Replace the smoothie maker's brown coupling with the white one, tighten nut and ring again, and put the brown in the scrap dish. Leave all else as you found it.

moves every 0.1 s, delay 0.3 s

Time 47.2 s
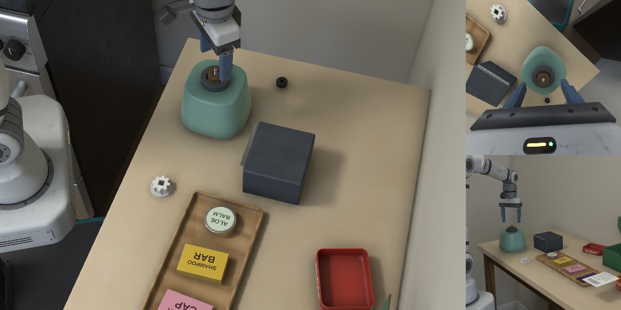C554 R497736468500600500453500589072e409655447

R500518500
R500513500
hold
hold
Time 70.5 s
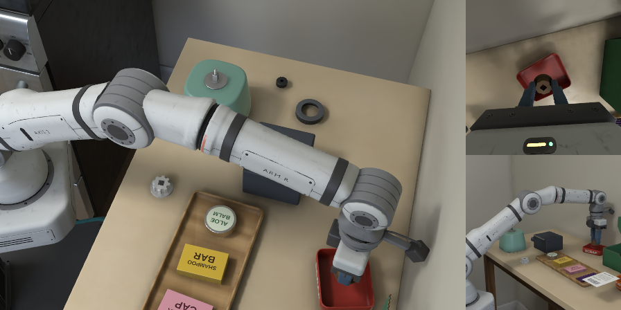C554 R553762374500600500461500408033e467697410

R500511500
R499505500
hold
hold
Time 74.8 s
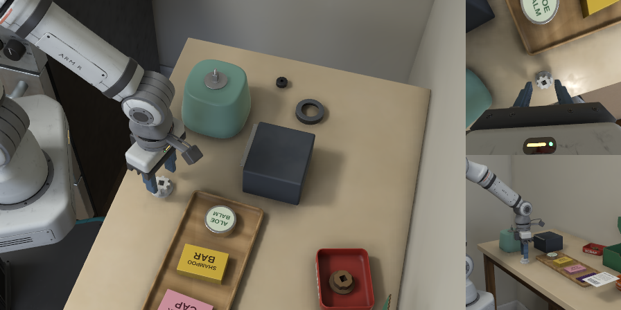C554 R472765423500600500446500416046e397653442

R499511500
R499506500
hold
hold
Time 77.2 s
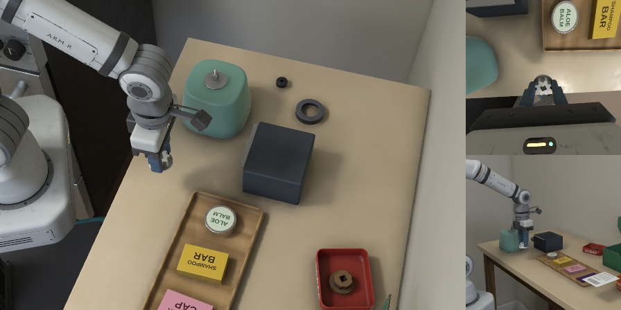C554 R473747426501600499485500401032e388653444

R527482547501472500500
R528492551500472500500
R529498552500473500500
R528501550501473500500
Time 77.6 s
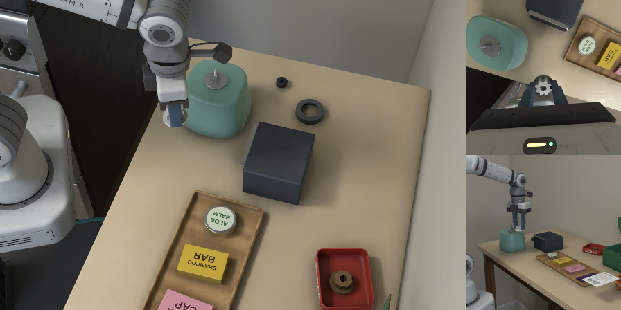C554 R482734442500600500524500403032e391653443

R526502546501472500500
R520505536501472499500
R514507524501474499500
R506505511501484500500
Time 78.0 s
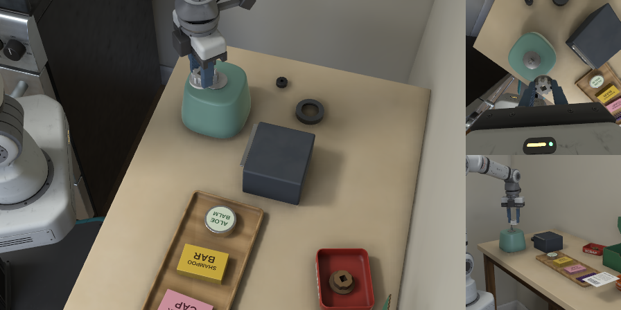C554 R493733462500600500559500419032e404654446

R502502503500494500500
hold
R500500500
hold
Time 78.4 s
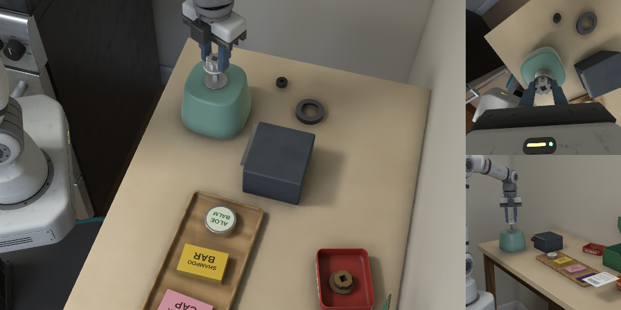C554 R497735469500600500577500436032e408654447

hold
hold
hold
R500502500
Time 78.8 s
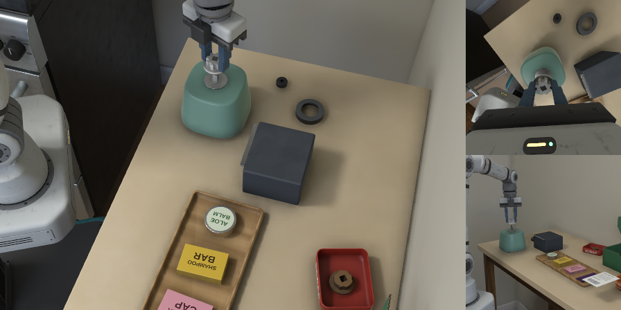C554 R497735469500600500576500436032e408654447

R500504500
R500506500
R500506500
R500506500
R500505500
R500505500
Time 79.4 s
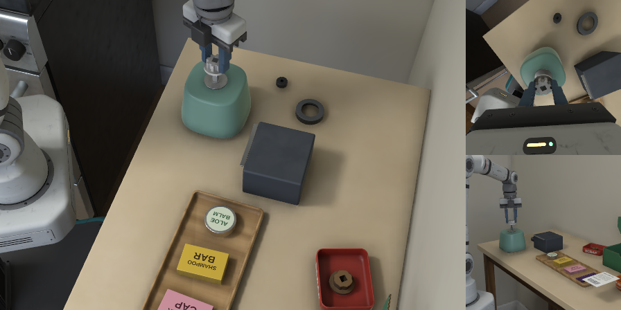C554 R497737469500600500576500435032e409655447

R500505500
R500506500
R500506500
R500505500
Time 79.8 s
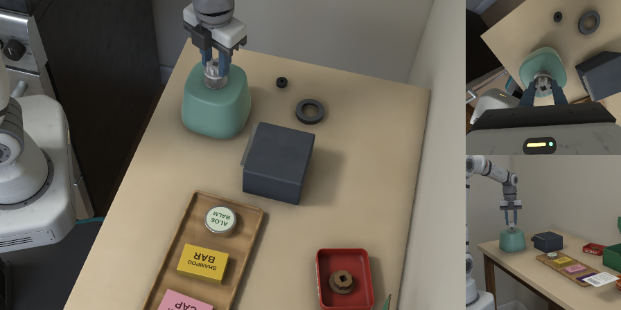C554 R497739469500600500576500435032e409655448

R500505500
R500505500
R500506500
R500506500
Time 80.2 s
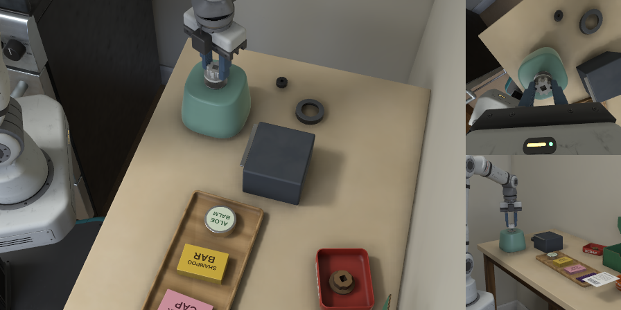C554 R497741469500600500576500435032e410655448

R500506500
R500505500
R500505500
hold
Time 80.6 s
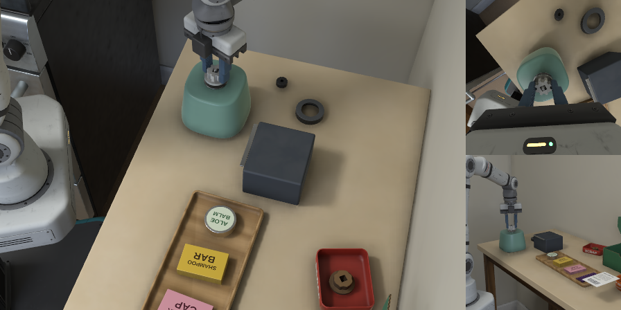C554 R497744469500600500576500435032e411655448

hold
R500502500500500500510
hold
hold
R500501500
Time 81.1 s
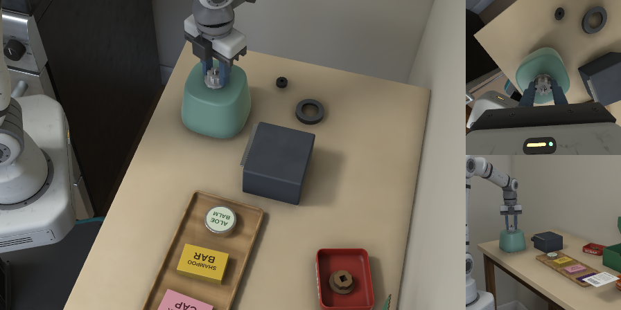C554 R497745469500600500576500435032e411655448

R500499500
R499491500
R500480500500502500500
R505467502500506500500
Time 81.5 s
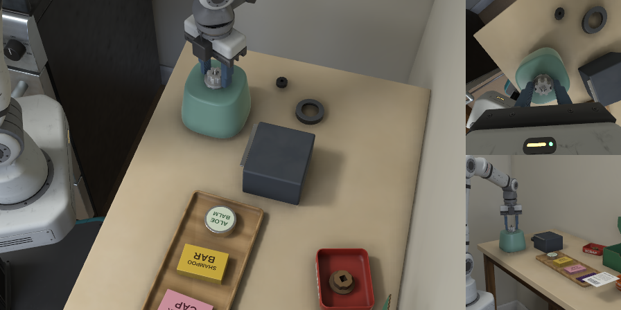C554 R497745469500600500576500435042e411655448

R512461506500509500500
R526468514500510500500
R538481522500511500500
R547499526500511501500
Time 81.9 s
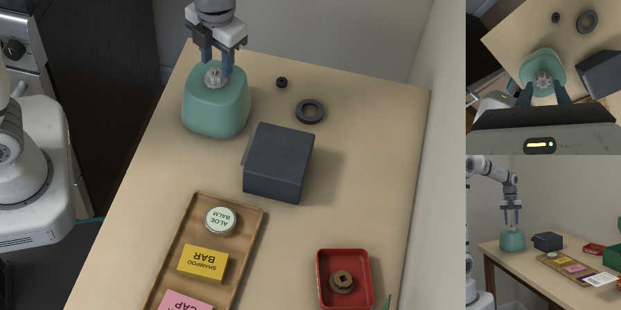C554 R499734470500600500572500430042e410655448

R549511527500511500500
R545525524500511500500
R538535521500512499500
R529546516501512499500
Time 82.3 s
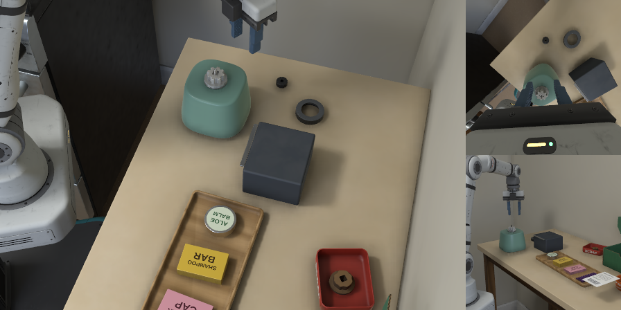C554 R516731479500600500560500420042e427660454

R522551512501511499500
R514554507500511500500
R509551505500511500500
R503540502500511499500
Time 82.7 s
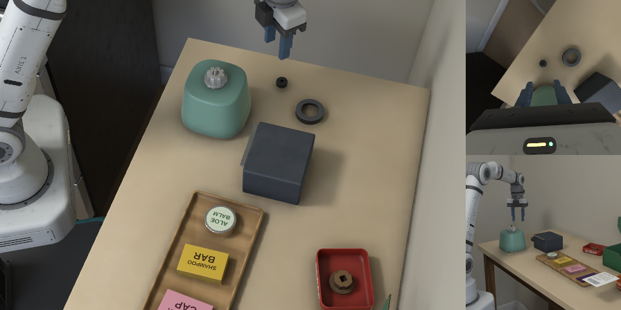C554 R528748486500600500547500412042e441668459

R501527501501511499500
R500514500
R500505500500503500500
hold
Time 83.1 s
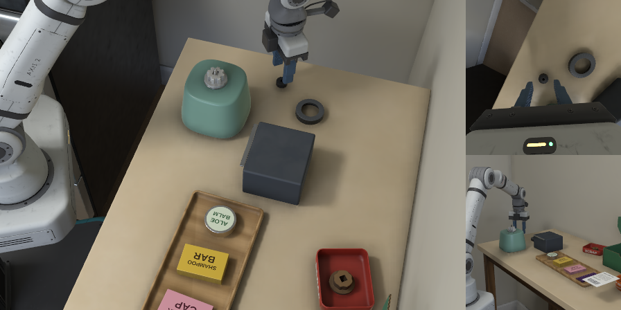C554 R531765488500600500533500405042e447672461

hold
hold
hold
hold
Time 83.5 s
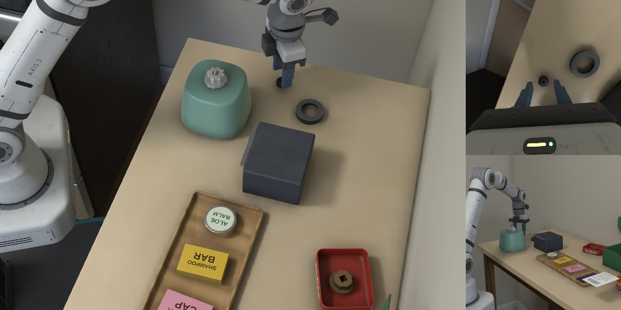C554 R531766488500600500530500405042e448673461

R500507499500500500495
R500513499
R500515500
R500511500
R500506500
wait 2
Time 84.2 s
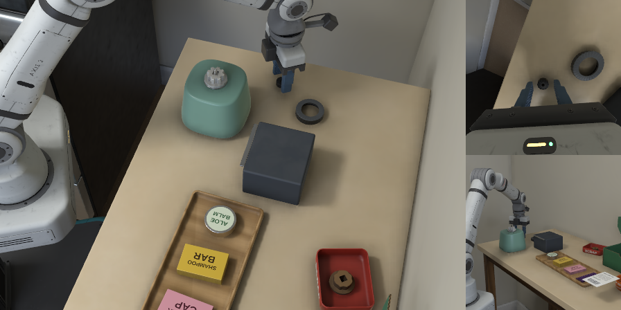C554 R531771487500600500530500405041e449674462

hold
hold
hold
R500500500500500500463
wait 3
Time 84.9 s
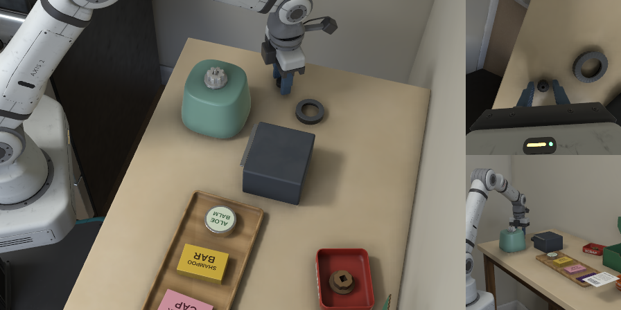C554 R531772487500600500530500405037e450674462

hold
hold
hold
hold
